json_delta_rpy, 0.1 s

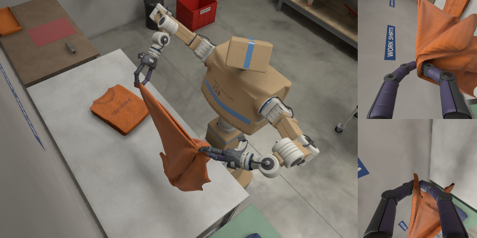R 474 -228 549, 77 29 -57, -63 13 -77, 0, tips 0 -7 147, 0 9 148. L 502 273 660, 43 -83 -34, -38 17 -91, 0, tips 0 9 147, 0 -7 148. Base. Camera 888 606 1558, -36 -45 -82, -80 60 3

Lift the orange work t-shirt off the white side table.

{"right": {"position": {"x": 0.0, "y": -2.8, "z": -1.1}}}
